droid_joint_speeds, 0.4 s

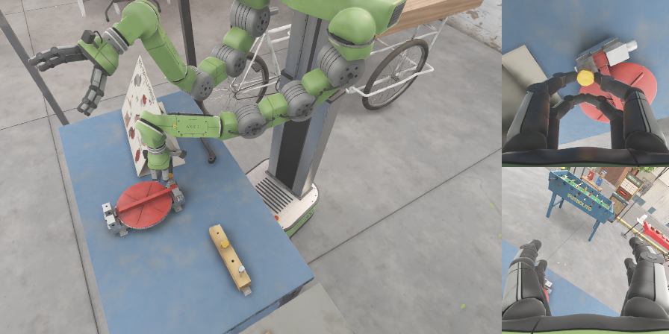R joints -7 46 29 84 137 109 -151, 754 -156 1318, 93 -3 -36, 15 -88 46, 126, tips 18 -74 147, 18 74 147, -18 74 147, -18 -74 147. L joints -28 46 17 43 48 -131 -58, 614 -82 900, 3 -3 -100, 68 73 0, 18, tips 18 17 146, 18 -17 146, -18 -5 141, -18 5 141. Torso joints 679. Base. Camera 858 557 1768, -45 -41 -79, -71 70 4

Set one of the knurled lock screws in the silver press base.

[0.00, 0.00, 0.00, 0.00, 0.00, 0.00, 0.00, 0.00, 0.000, 0.000, 0.000, 0.000, 0.000, 0.000, 0.000, 0.000, 0.000, 0.000, 0.000, 0.000, -0.02, -0.02, -0.10, 0.18, 0.21, -0.21, -2.04, 0.97, 0.000, 0.000, 0.000, -0.005, 0.001, 0.000, 0.000, 0.000, 0.000, 0.000, 0.000, 0.000, 0.000, 0.000, 0.000, 0.000]
